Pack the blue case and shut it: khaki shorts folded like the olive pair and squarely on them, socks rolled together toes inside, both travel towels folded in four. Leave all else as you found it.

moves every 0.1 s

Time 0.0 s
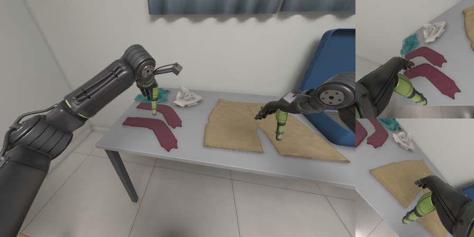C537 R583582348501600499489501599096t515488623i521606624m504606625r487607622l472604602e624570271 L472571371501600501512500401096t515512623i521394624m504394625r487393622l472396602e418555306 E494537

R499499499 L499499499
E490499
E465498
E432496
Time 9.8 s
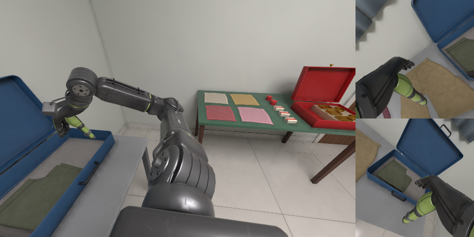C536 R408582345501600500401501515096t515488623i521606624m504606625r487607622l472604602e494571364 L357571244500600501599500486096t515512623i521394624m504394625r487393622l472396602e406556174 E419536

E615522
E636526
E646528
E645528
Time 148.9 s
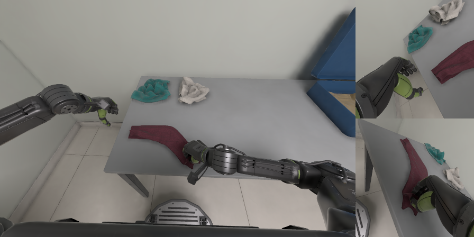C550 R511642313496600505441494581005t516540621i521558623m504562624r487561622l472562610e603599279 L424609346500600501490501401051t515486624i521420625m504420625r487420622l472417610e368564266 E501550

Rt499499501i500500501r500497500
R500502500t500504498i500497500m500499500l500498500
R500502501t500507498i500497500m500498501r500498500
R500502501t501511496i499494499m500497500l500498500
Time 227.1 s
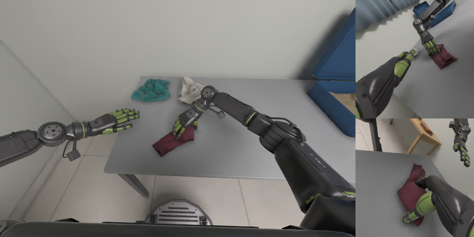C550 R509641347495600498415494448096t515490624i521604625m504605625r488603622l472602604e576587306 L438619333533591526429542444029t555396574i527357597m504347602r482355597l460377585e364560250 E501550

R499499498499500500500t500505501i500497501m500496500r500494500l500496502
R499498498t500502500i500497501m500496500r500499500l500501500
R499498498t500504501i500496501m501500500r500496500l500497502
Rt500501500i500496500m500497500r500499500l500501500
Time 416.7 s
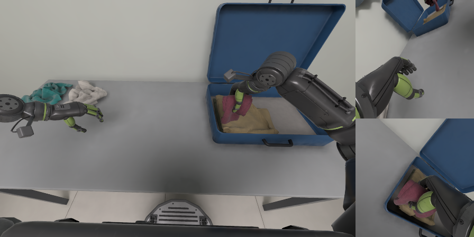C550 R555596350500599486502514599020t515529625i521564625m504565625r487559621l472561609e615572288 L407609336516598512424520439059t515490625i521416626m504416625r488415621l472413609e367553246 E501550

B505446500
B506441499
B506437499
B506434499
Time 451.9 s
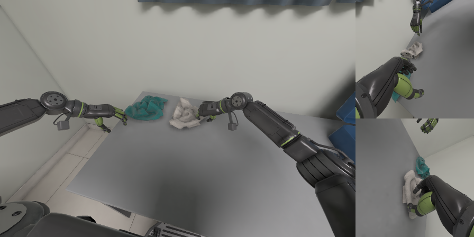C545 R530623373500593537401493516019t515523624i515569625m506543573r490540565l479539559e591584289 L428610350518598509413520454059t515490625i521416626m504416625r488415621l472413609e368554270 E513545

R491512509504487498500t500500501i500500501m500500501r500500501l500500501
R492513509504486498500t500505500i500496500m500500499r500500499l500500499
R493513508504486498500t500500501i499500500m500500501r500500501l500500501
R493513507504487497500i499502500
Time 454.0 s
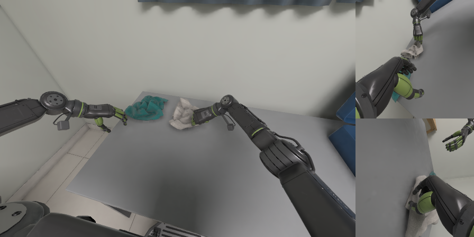C545 R525639379488589543404501471010t515529624i515566625m506543574r490540566l479539559e570585298 L428610350518598509413520454059t515490625i521416626m504416625r488415621l472413609e368554270 E513545

R499504503l500500501
R499502503t500499501
R499501502
R500500501
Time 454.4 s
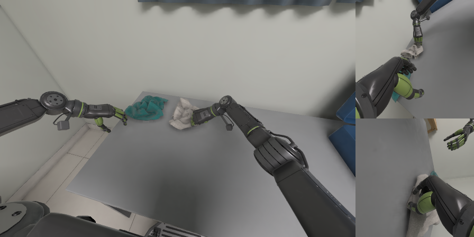C545 R525642381488589543405501470013t515527624i515567625m506543574r490540567l479539560e566584299 L428610350518598509413520454059t515490625i521416626m504416625r488415621l472413609e368554270 E513545

hold
hold
hold
R501500499
R501501499
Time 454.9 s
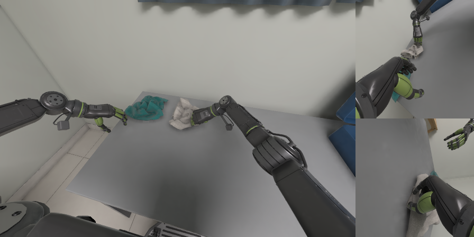C545 R525642381488589543405501470013t515527625i515567625m506543574r490540567l479539560e566584299 L428610350518598509413520454059t515490625i521416626m504416625r488415621l472413609e368554270 E513545

R501502499
R501502498
hold
R501501499
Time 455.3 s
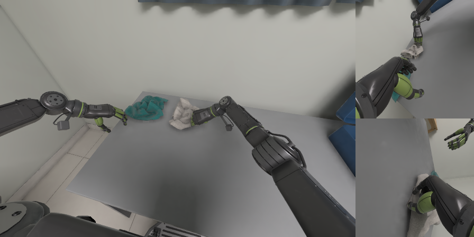C545 R525643381487589544405501470013t515527625i515567625m506543574r490540567l479539560e565584299 L428610350518598509413520454059t515490625i521416626m504416625r488415621l472413609e368554270 E513545

R501502499i500500501
hold
Ri501500500
hold
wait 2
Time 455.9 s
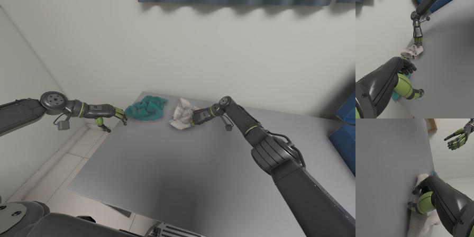C545 R524643382487589544405501470013t515527625i515567625m506543574r490540567l479539560e565584300 L428610351518598509413520454059t515490625i521416626m504416625r488415621l472413609e368554270 E513545

hold
R502502498500500500500i500501500
R502502498499500501500t501500499
R502502499499500502500
R501501499499500502500
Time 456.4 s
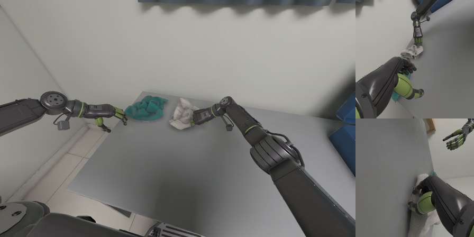C545 R525643382485589543405498470013t515527624i515567625m506543574r490540567l479539560e564583300 L428610351518598509413520454059t515490625i521416626m504416625r488415621l472413609e368554270 E513545

R501502498t501499500
R501502498499500501500t501504499i501496499m500500499r500500499l500500499
Rt502514497i502487497m500500497r500500497l500500498
R500502498t502523493i503478492l501500497
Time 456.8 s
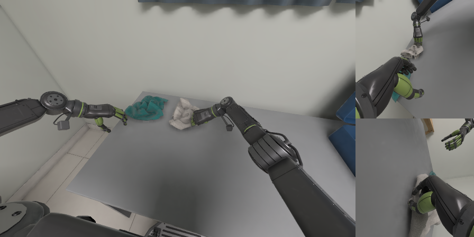C545 R524643382484589542405497470001t516535622i516560623m506543572r490540565l478539558e562582300 L428610351518598509413520454059t515490625i521416626m504416625r488415621l472413609e369554270 E513545

Rt503523492i504477491m500500497r500500497
R500501497t502516494i503484494m500500497r500500497l501501497
R500500497m500500497r500500497
R500501497t502514494i500487494m500500497r500500497l500500498
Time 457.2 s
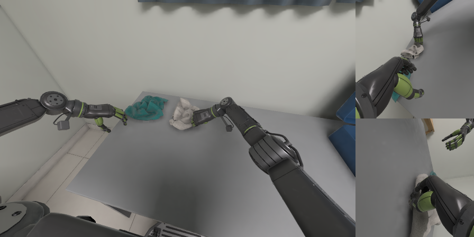C545 R524643381484589542405497470000t516543620i520551622m506543569r490540561l479540555e563583300 L428610350518598509413520454059t515490625i521416626m504416625r488415621l472413609e368554270 E513545

Rt502514495i500487494m500500497r500500497l500500498
R499501498t502512496i500489496m500500497l500500498
R499501498t502510496i499490496m500500497r500501497l500501498
R500502497t502511496i498490496m500500497l500501498
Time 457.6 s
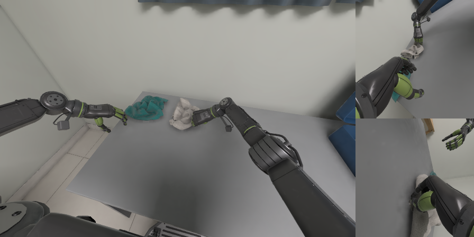C545 R524644381484589542405497470000t514543621i517551622m507543565r490540558l479540552e563583300 L428610351518598509413520454059t515490625i521416626m504416625r488415621l472413609e368554270 E513545

R500501497t502510497i501490496m500501498
R499501497t503512496i502488495r499501499l500501499
R499502497t504516494i503485493m500501499
Rt504518492i503483492r500502499
Rt505520491i504482491
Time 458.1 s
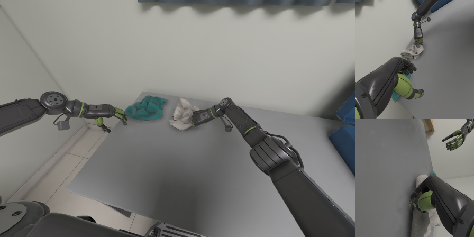C545 R523644381484589542405497470000t513542622i517551623m507545563r490542556l478542551e564584300 L428610351518598509413520454059t515490625i521416626m504416625r488415621l472413609e368554270 E513545

R499502497t505520491
R499502497500500500500i503482491
Rt506521491i504482491
hold
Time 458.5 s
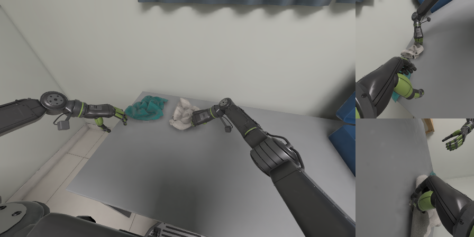C545 R523644381484589543405497470000t512542622i517550623m507545563r490543556l478542551e564585299 L428610351518598509413520454059t515490625i521416626m504416625r488415621l472413609e368554270 E513545

Ri504482490
Rt506522490i504481490
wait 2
R500499497
R500497496
R501493494
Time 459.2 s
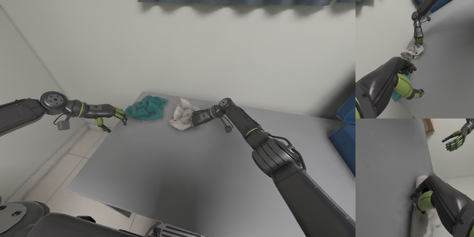C545 R523643380484589542405497470000t512543622i517550623m507545563r490543556l478542551e566585298 L428610350518598509413520454059t515490625i521416626m504416625r488415621l472413609e368554270 E513545

R502490492t505515494i502487494
R503489491t505511496i502490496r499501499
R503489491t505514494i502487494
R502492492t503500502i500501502m500499512r500497510l501497509
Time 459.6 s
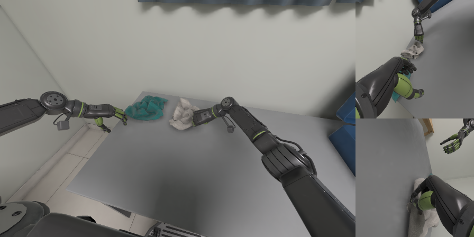C545 R524639377484589543405497470000t513542622i517551624m507545563r490543556l478541551e573588296 L428610350518598509413520454059t515490625i521416626m504416625r488415621l472413609e368554270 E513545

hold
Ri500499501
Rt502505498i501494498m500500502l500501501 Ll500501500
R501495497499501500500t502504498i501496498 L504500501500499500500
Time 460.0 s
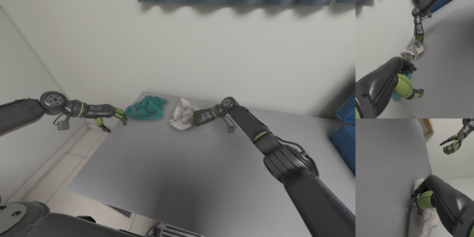C545 R524639376484589542405497470000t514541624i517552626m507544574r490540566l479539560e574588295 L428610350518598509413520454059t515490625i521416626m504416625r488415621l472413609e368554270 E513545

R503490494498503499500t502502499i500499499 L509501504500498501500t500499500i500501500m500501500r500501500l500501500
R505485490497506499500t501492500i498509500 L516502507501496501500t500497500i500502500
R506481487496508499500t501495500i499506500 L522503510501494501500t500500499i500501500r500501500l500501500
R508480485495508498500t501487500i499513500 L524504512501493501500t500495500i500503500m500502500r500501500
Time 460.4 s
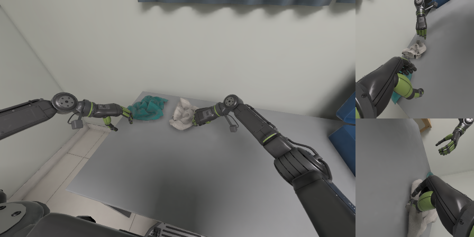C545 R526632372490592539402498480000t515535624i516558625m507543574r490540566l479539559e581588293 L435612355516598511417519448057t515489624i521417626m504416625r488416621l472415609e369557274 E513545

R509479485494508498500t500496500i499505500 L524505513502493501500t500499500i500501500m500501500r500501500l500501500
R510481485494510499500t500490500i499510500 L523505512502494501500t500496500i500502500m500501500r500502500l500501500
R511483486494512500500t500497500i500503500 L522504511501494501500t500501500m500502500l500501500
R511486488494513501500t500493500i500507500 L520503509501494501500t500501500
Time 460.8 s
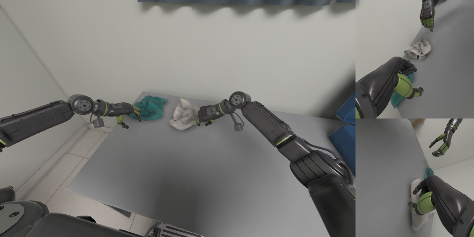C545 R530625366497595532400498496013t515527624i515567625m507543574r490540566l479539559e589586289 L444614360514598513422519441052t515486624i521419626m504418625r488418621l472416609e372563281 E513545

R511487489495514502500t500497500i500502500 L519502509501495501500t500501500r500501500l500501500
R512488489495515502500t500495500i500505500 L518502509501495501500r500501500
R513488488494515502500i500503500 L518503509501495501500t500499500i500501500m500501500r500502500l500501500
R514488488494515502500t500496500i499504500 L518504508501495501500t500496500i500502500
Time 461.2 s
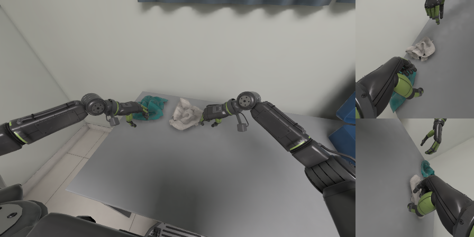C545 R535621362500597526401496516020t515522624i515572625m507543574r490540566l479539559e596585285 L451616364512598515426519436052t515487624i521420626m504419625r488419621l472417609e376567287 E513545

R514489489494515502500e516493490 L517503508501495501500t500499500i500501500m500501500
R515489488494515502500t500497500i500502500 L517503508501495501500i500501500m500501500l500501500
R516489488494514502500t500497500i500503500 L518503509501495501500t499500500i500501500m500502500r500501500
R517490488494515502500 L518503509501495501500t500499500l500501500
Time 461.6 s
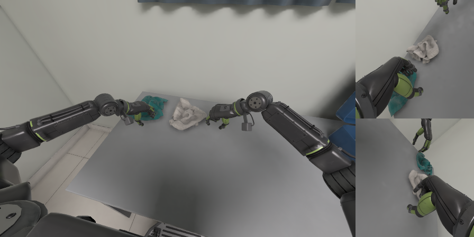C545 R542616356502599516409496540026t515518624i515575625m507543574r490540566l479539559e603583280 L459618369509598517431519430049t515485624i521421626m504421625r488420621l472418609e381572293 E513545

R518490489494515502500t500498500i500503500 L517503509502495501500i500501500r500501500l500501500
R519490488494515502500 L517503508501495501500l500501500
R519491488494515502500t500497500i500502500 L518503508501496501500t500499500i500501500m500501500r500502500l500501500
R520492488495515502500 L518503509501496501500t500496500i500502500l500501500
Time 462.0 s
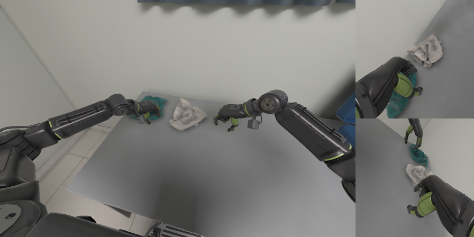C545 R549613352502600508419497558029t514516624i515578625m507543574r490540566l479539559e609581275 L465620373507598519435519426047t515484624i521422626m504422625r488421622l472419609e386577299 E513545

R521492488495514502500i500502500 L517503509501495501500t500499500i500501500l500501500
R518493489495512502500i500501500 L514502507501496501500
R514495491496509501500 L511501505501497501500
R508497494498506500500 L506501502
